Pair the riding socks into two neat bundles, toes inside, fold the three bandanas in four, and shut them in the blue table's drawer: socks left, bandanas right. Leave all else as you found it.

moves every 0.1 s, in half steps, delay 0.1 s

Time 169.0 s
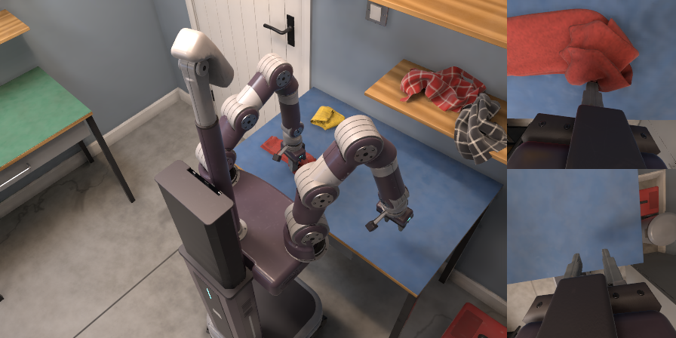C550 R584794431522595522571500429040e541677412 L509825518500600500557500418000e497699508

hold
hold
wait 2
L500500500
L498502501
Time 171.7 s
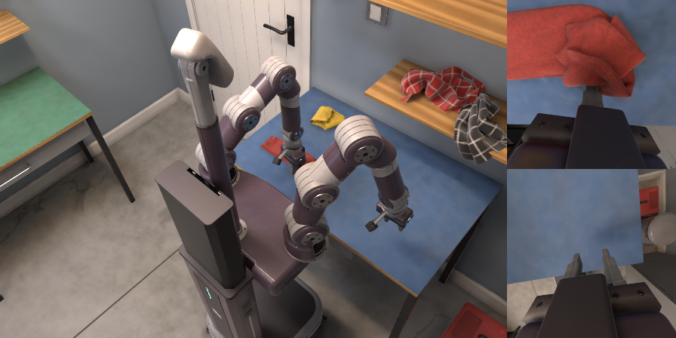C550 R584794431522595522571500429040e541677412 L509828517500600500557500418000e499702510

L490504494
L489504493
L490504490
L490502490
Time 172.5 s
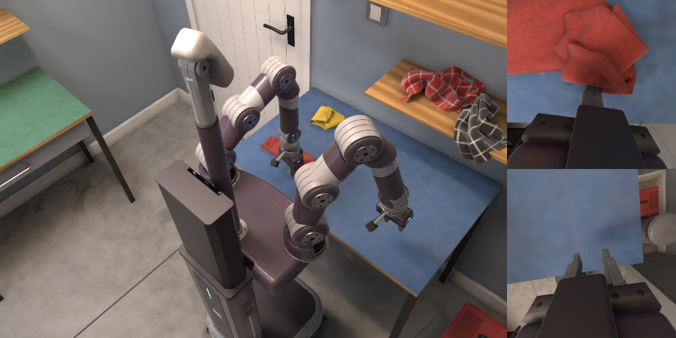C550 R584794431522595522571500429040e541677412 L507828515501600501557500418000e498702509

L488504491
L491504492
L491504492
L488504491
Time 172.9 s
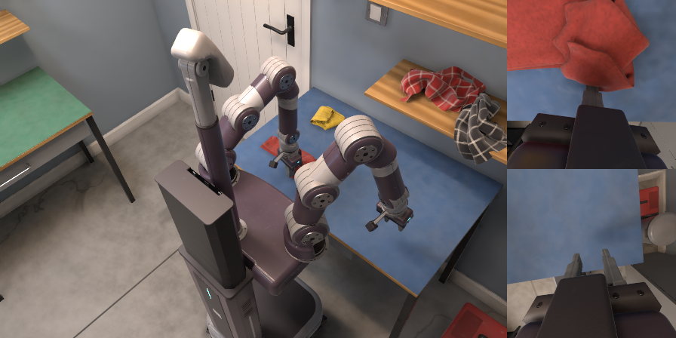C550 R584794431522595522571500429040e541677412 L505828514501600501557500418000e499702509

L488504491
L491504492
L493504495
hold
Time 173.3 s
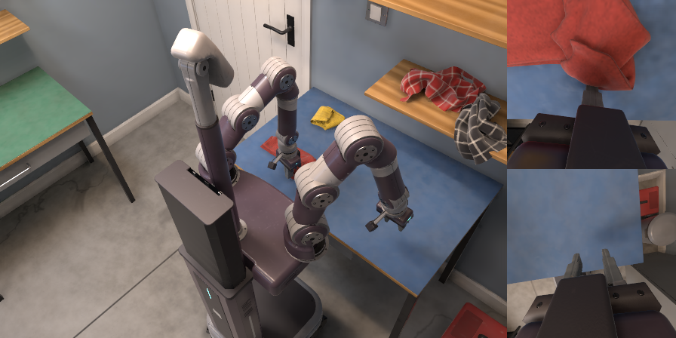C550 R584794431522595522571500429040e541677412 L504829513501600501557500418000e499702508

hold
L494492497
L494480497499500503514
L499470498498500501507
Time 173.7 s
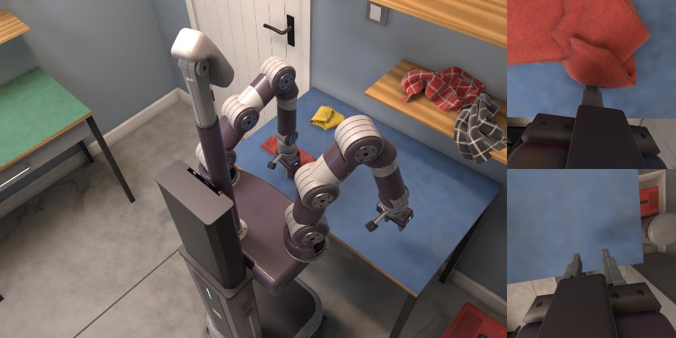C550 R584794431522595522571500429040e541677412 L504827513500600500557500418014e497700508

L498466501
L500468507500500500511
L499472514500500500524
L500478523
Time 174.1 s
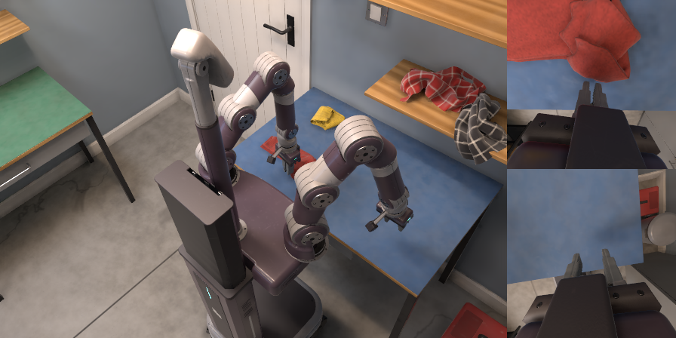C550 R584794431522595522571500429040e541677412 L504820514500600500557500418028e493694506

L500480532498500501513
L499482542
L500484548500500500510
L500490551
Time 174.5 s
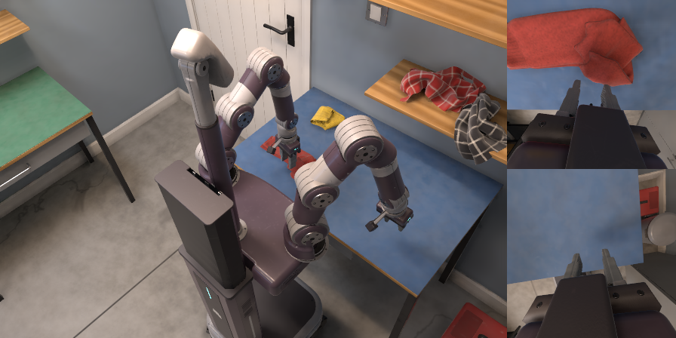C550 R584794431522595522571500429040e541677412 L504816523500600499557499418051e488693509

L500494548501500502504
L500496539
L499496526
L498498513
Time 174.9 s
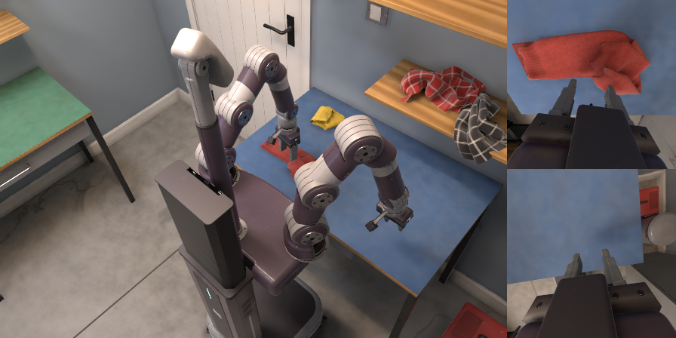C550 R584794431522595522571500429040e541677412 L504815532499600499557500418055e486694513

hold
hold
hold
L507500492500506500503
L516502484499514498493
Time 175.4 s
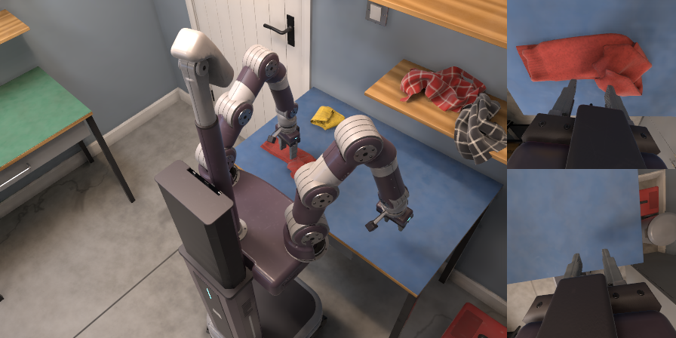C550 R584794431522595522571500429040e541677412 L504815532499600499557500418055e487694513

L522504478501524497500
L525508476502530499488
L524512477502530499500
L518516480499530498496
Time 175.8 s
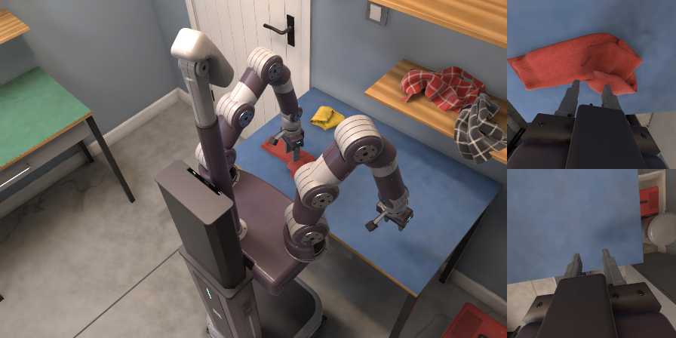C550 R584794431522595522571500429040e541677412 L510817528499600500540500408044e491695510

L511518487499528498500
L505520493501526497500
L502522496501516497500
L499522498
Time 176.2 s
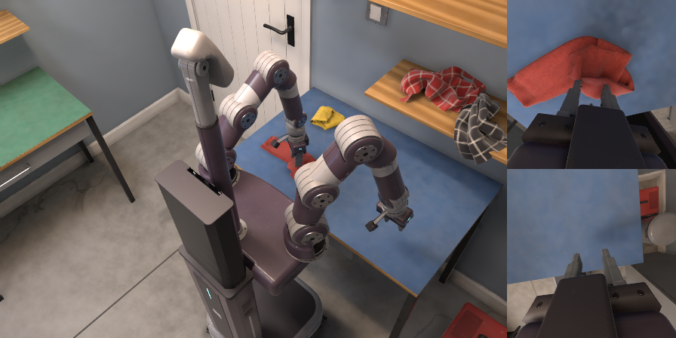C550 R584794431522595522571500429040e541677412 L512821525500600500521500402040e495699511

L497518499500500500500
L497514499
hold
hold
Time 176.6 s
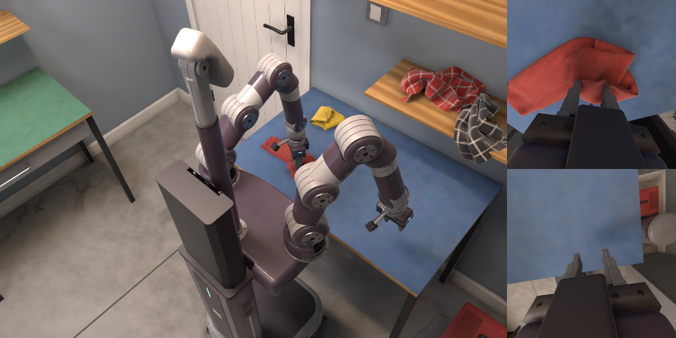C550 R584794431522595522571500429040e541677412 L512826525500600500521500402040e496702512

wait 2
L498500501
hold
L500502500
hold
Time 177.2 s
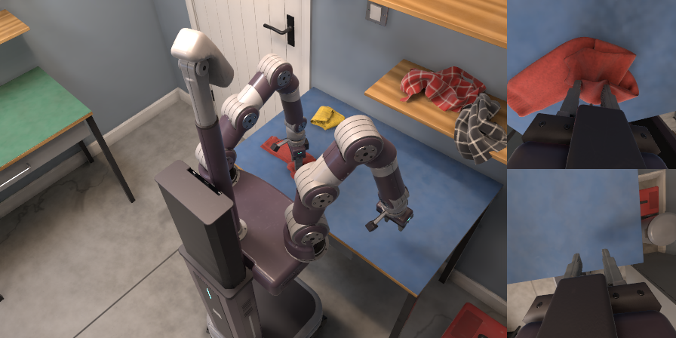C550 R584794431522595522571500429040e541677412 L512826525500600500521500402040e496702512

L497500499
L497500499
hold
L497502499
hold
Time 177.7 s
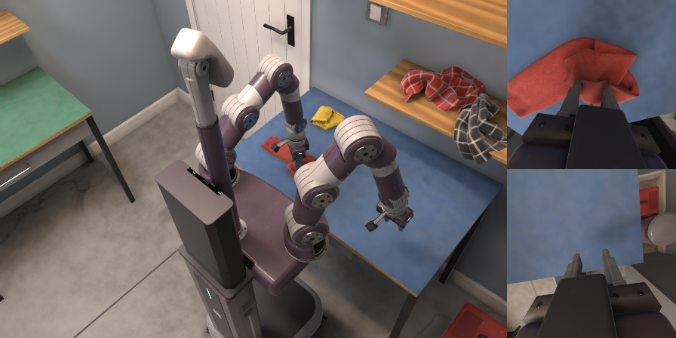C550 R584794431522595522571500429040e541677412 L512826525500600500521500402040e497702512

hold
L500500500
L500502500
hold
hold
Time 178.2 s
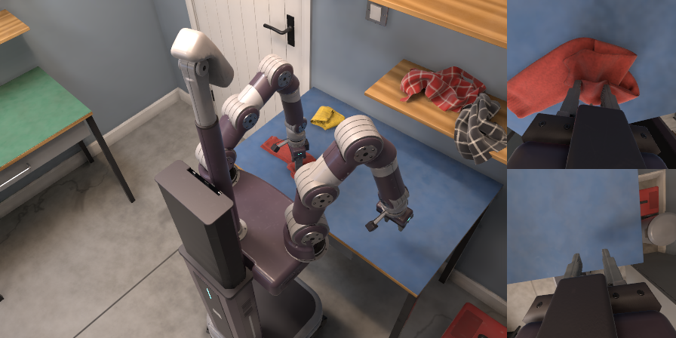C550 R584794431522595522571500429040e541677412 L512827525500600500521500402040e497703512

L497500502500500500490
L498502504500500500490
L497502506500500500490
L497500506
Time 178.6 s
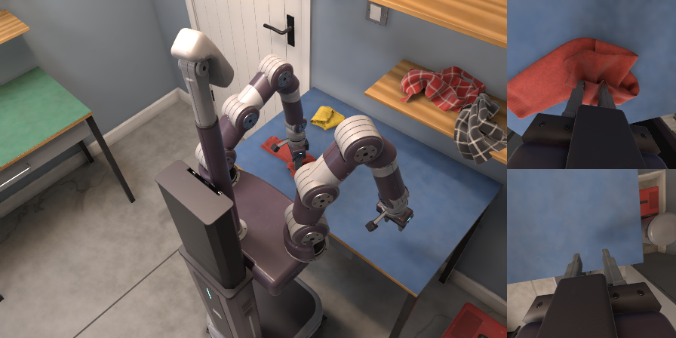C550 R584794431522595522571500429040e541677412 L512827526500600500520500402024e497703513

L497502506500500500494
L497502506
L497500506502500499493
L497500506
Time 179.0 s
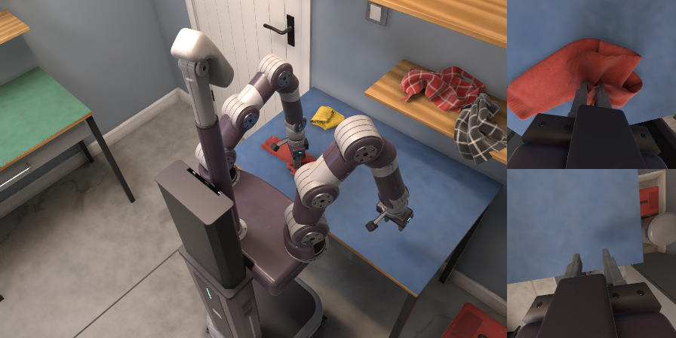C550 R584794431522595522571500429040e541677412 L512827527500600499520499402018e496703514

L497502506500500500496
L498502508
L496500509
L496502509
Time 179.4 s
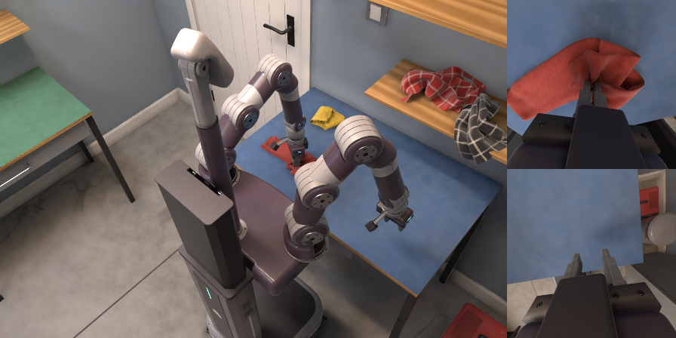C550 R584794431522595522571500429040e541677412 L512827528500600500520500402008e496704515

L497502506
hold
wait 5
L498498501
L499494498
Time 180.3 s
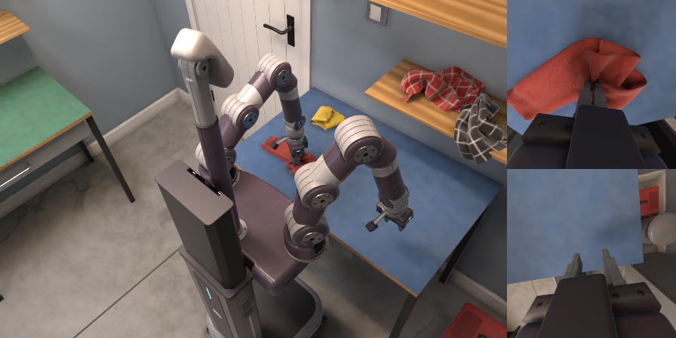C550 R584794431522595522571500429040e541677412 L511827529500600500520500402008e495704515

L498492497
L499490494
L499488494
L500488496
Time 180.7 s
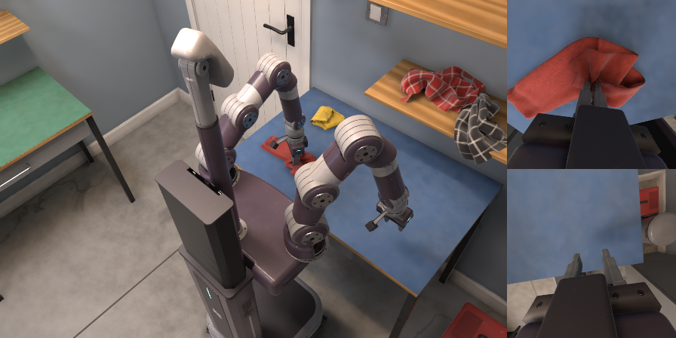C550 R584794431522595522571500429040e541677412 L512826529500600500520500402008e495702514

L500488496
L499488494
L499490494
L500490493
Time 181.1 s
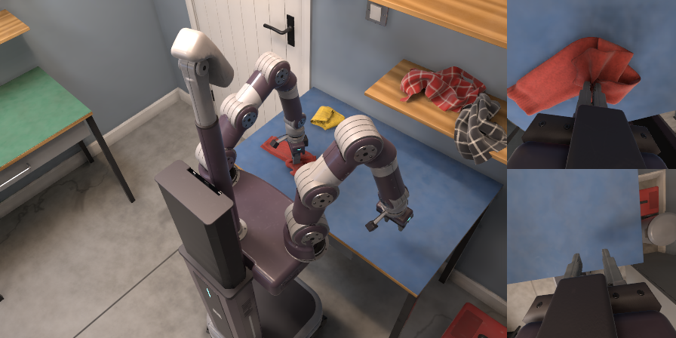C550 R584794431522595522571500429040e541677412 L512823528500600500521500402008e494700513

L500490493
L500490493
L499490491
L499490491
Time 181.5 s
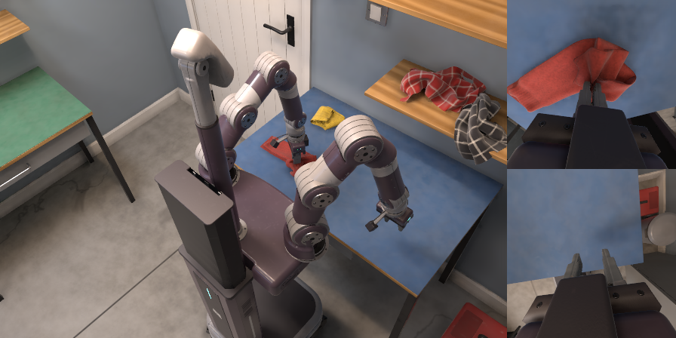C550 R584794431522595522571500429040e541677412 L512821526500600500520500402008e494698511

L499490491
L499490491
L499492491
L499492491
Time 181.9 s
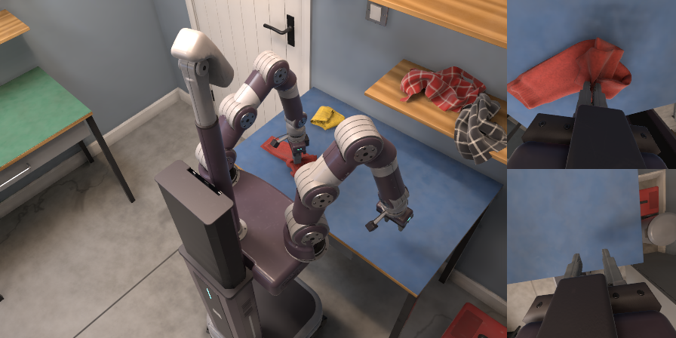C550 R584794431522595522571500429040e541677412 L512820524500600500520500402008e494697509

L499492491
L499492491
L499492491
L498492489
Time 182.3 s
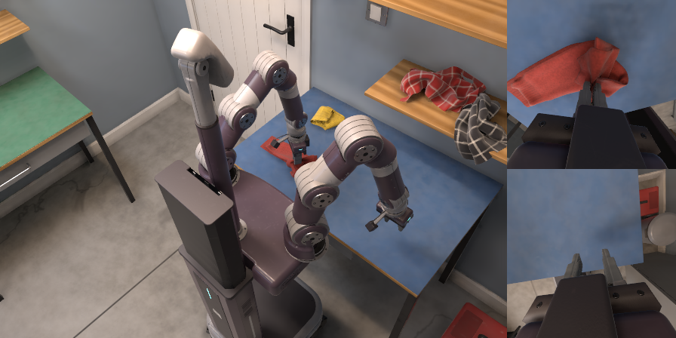C550 R584794431522595522571500429040e541677412 L513818523500600500521500402008e493695507

L498492489
L501492490
L501494490
L500494488
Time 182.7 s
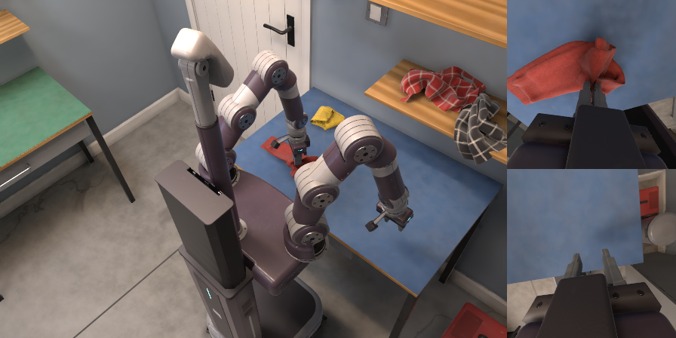C550 R584794431522595522571500429040e541677412 L513817520500600500521500402008e493694506

L498494489
L498494489
L498494489
L500494488
